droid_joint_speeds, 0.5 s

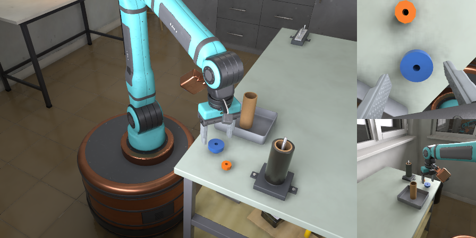R joints 36 -7 113 0 73 -168, 476 -304 57, 0 0 -100, -74 -67 0, 72. Camera 643 -1002 686, -30 72 -62, 93 38 -1

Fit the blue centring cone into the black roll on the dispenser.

[0.00, 0.02, 0.09, 0.00, -0.11, 0.00, 0.34]
